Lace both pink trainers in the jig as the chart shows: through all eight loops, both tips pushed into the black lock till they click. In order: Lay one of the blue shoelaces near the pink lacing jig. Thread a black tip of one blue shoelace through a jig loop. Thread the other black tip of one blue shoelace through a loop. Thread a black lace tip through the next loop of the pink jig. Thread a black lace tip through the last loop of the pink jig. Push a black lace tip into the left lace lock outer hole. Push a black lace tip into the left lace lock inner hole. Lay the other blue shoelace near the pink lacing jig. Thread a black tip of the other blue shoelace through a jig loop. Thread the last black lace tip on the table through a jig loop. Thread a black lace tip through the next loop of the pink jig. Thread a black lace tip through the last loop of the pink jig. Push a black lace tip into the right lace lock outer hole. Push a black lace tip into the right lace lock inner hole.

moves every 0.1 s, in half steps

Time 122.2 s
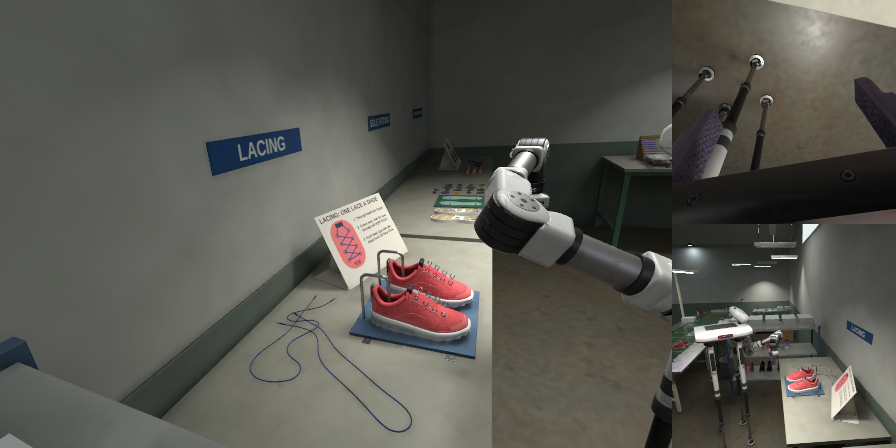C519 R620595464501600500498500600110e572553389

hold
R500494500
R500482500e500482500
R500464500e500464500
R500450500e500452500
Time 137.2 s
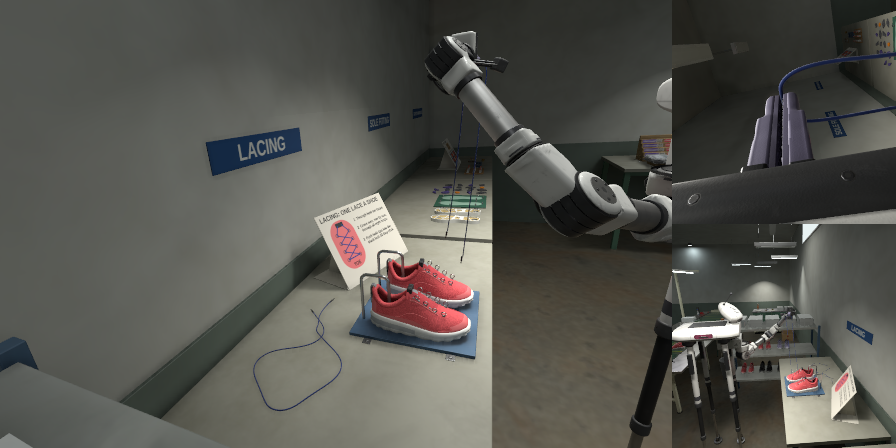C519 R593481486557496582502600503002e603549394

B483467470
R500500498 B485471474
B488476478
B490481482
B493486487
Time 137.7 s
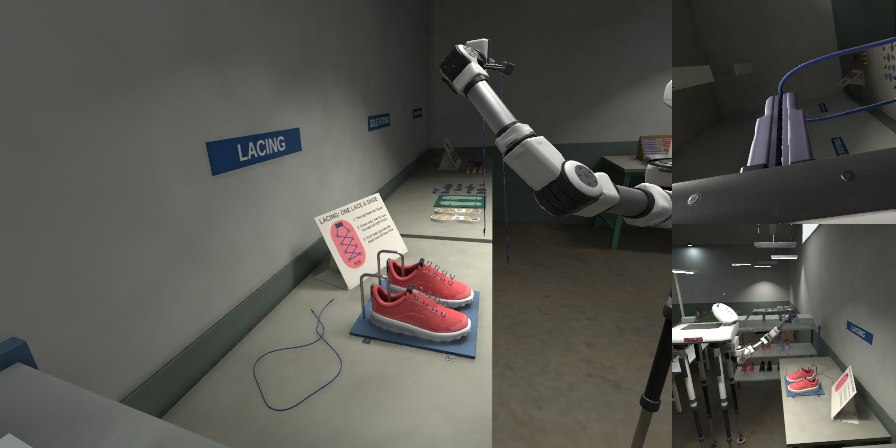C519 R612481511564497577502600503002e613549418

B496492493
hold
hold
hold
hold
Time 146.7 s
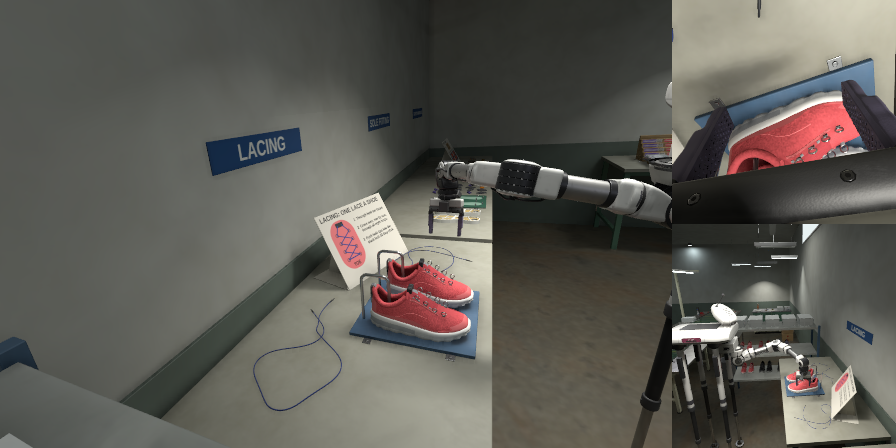C519 R591620544492599485586499448083e612552464

R512600543513530490460
R515612546514532488460
R513612545514532488460
R512604539513528490460
R509592531511522494463
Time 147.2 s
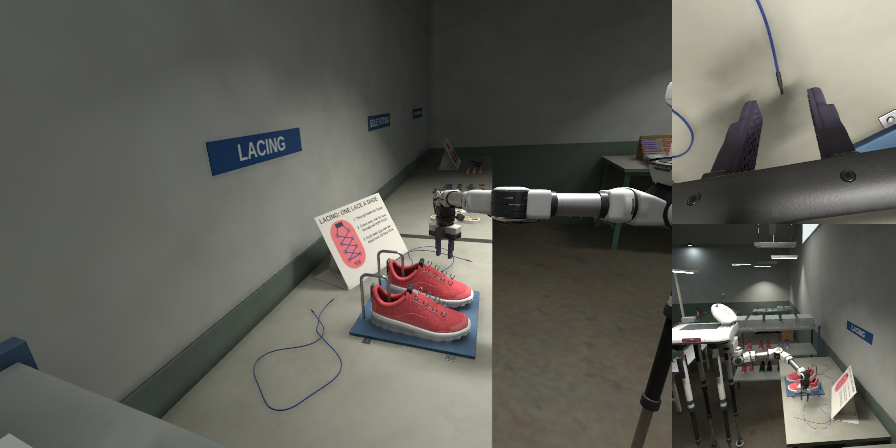C519 R594648555499600497569499427032e611570469

R507566519508514497500
R503540508
R500518502
hold
hold
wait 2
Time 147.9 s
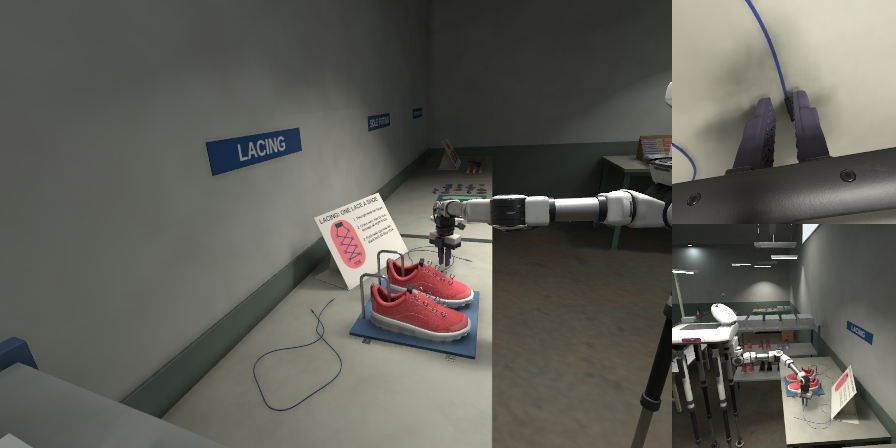C519 R595655557500600500566500425016e611576470

hold
R498498498
hold
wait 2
R500512500
R500524498
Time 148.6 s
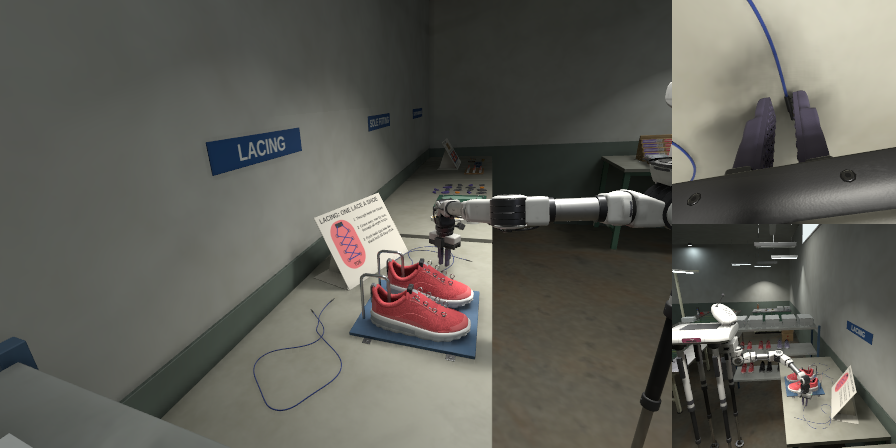C519 R594656557500600500566500425016e611576470

R500530498500498498500
R500528498
R502522500
R500514500
hold
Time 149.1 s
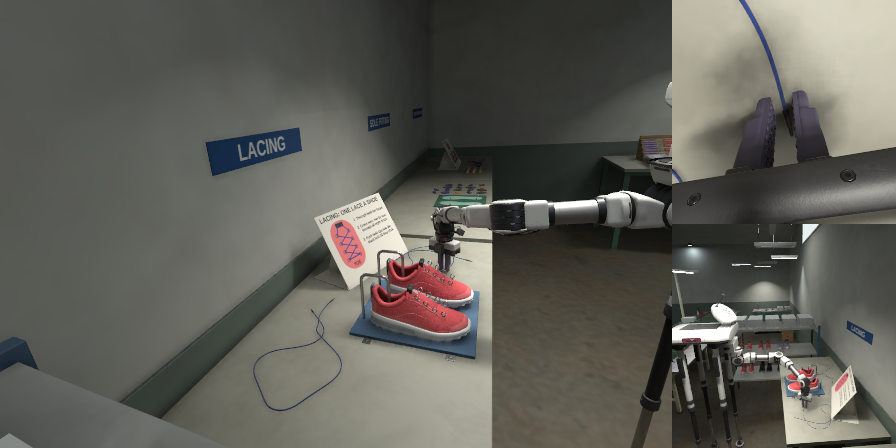C519 R594661556501600500566500425016e612580470

hold
R500506500500500500484
hold
hold
hold
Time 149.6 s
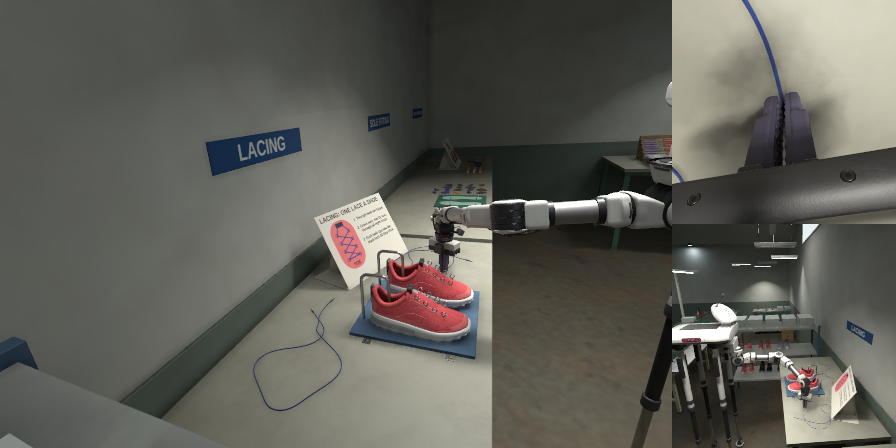C519 R594661556500600500566500425004e612580470

R502506498
hold
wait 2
R499496494
R497484490
R495468479500498500500
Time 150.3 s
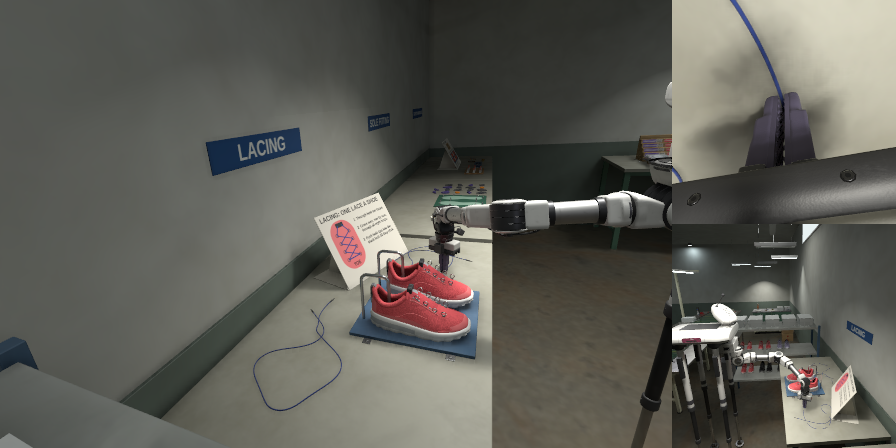C519 R594660555500600500566500425004e611579469

R501458465500496500500
R514460445500492500500
R528466429500490500500
R539472411500486500500
R544472402500484498500
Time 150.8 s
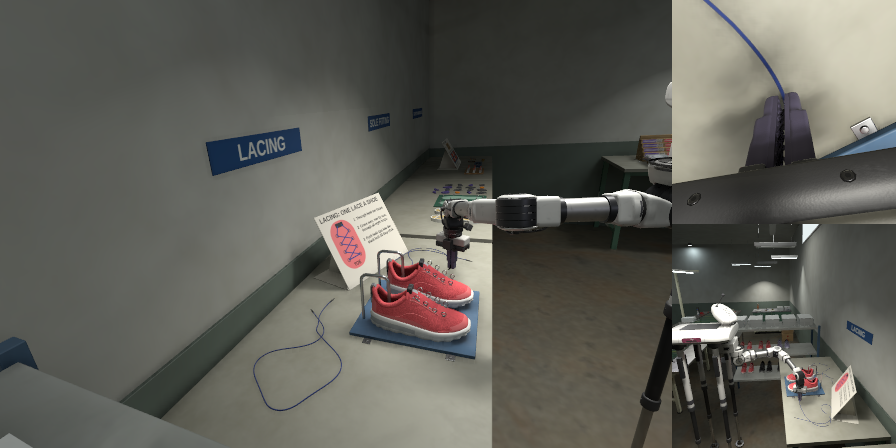C519 R599651540499600501572501431004e608571452

R546472400500484498500
R544474401500484498500e507480398
R538476399504482499500e516482388
R531480398506480499500
R526482399510480501500
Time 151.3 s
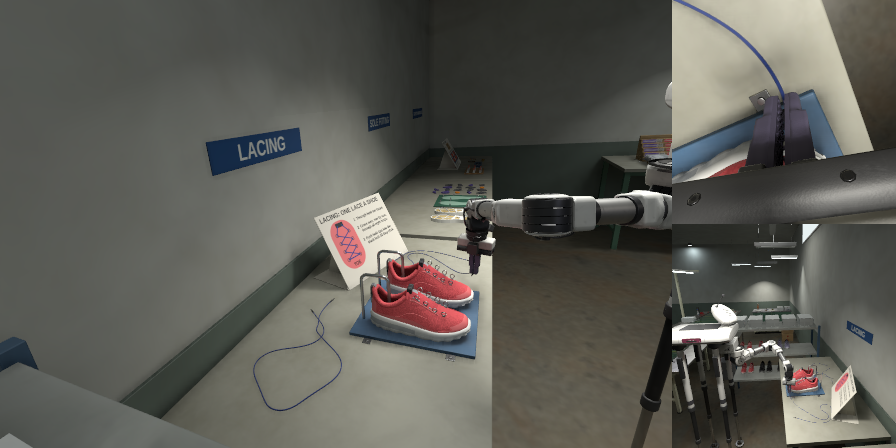C519 R609644514499600503582503443004e611564424

R520482402512482500500
R512484405512494498500
R499486411512508498500
R482488418516528498500
R468488422520546497500
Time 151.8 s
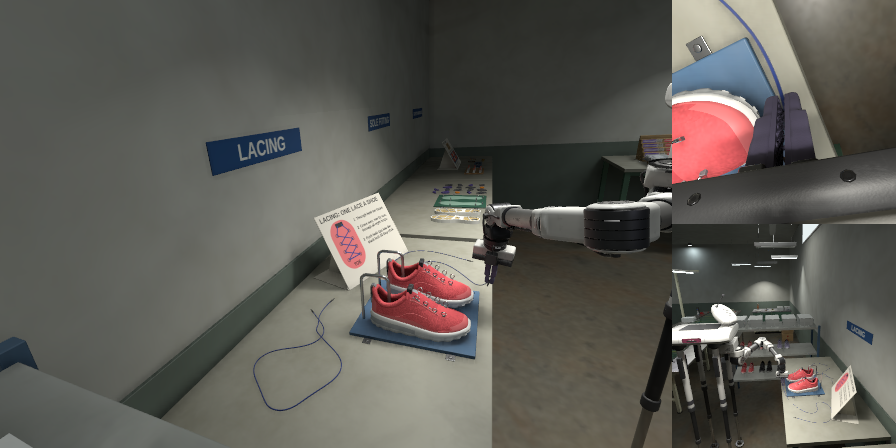C519 R610640490500599516581509442004e626563393

R460486431520550497500
R458486448520542499500
R459482482518522499500
R460482514518502497500
R461478536518488495500
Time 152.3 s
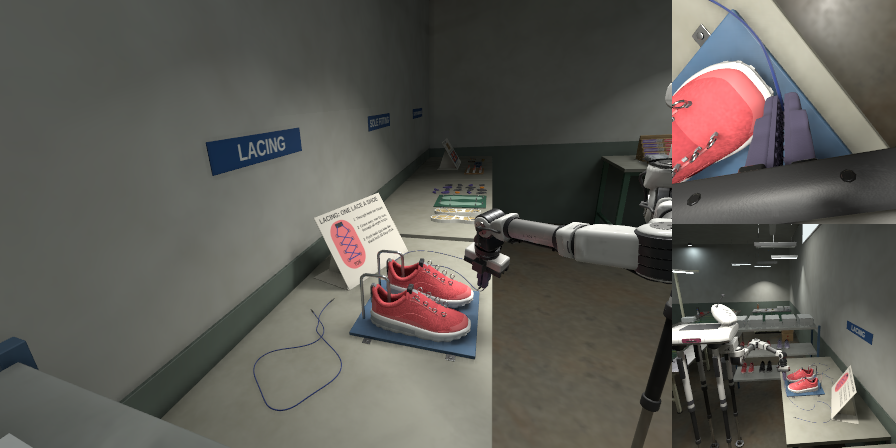C519 R600636481507594532563520425004e635570381

R462478544518482495500
R464478546518480497500
R466480545516478498500
R466480543516478498500
R466478543516480496500
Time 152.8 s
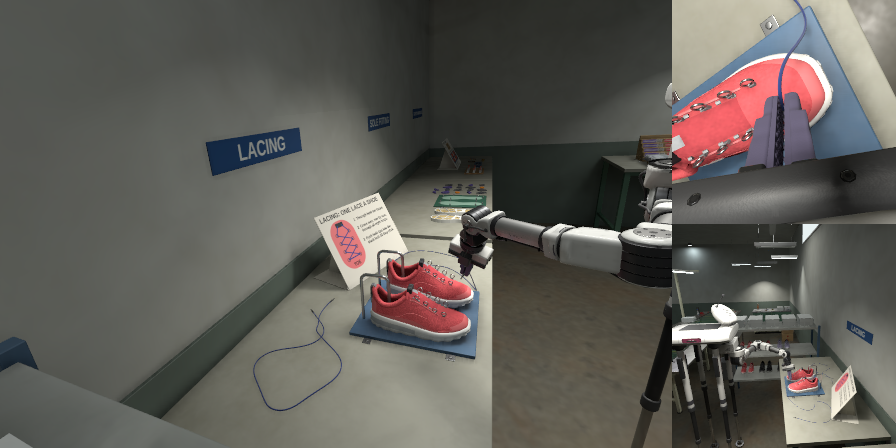C519 R590630492504588547576528441004e632573385

R471482537514484496500
R479488525510488499500e492516511
R490494514
R497498505502498500500
hold
